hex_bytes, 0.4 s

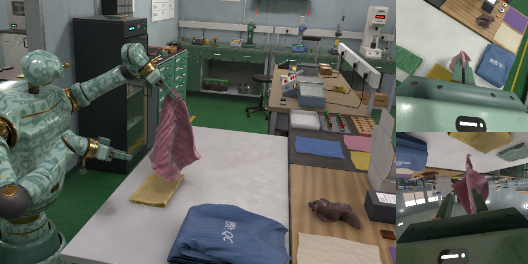R -234 564 1287, 80 37 48, -55 13 82, 43. L -78 368 1425, 69 72 10, 14 0 -99, 3. Base. Camera 1599, 2 34 94, 100 -5 0

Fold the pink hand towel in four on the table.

84B6ED7DB80C7BF7299B37978FB79E65480D9AAFFF800800800
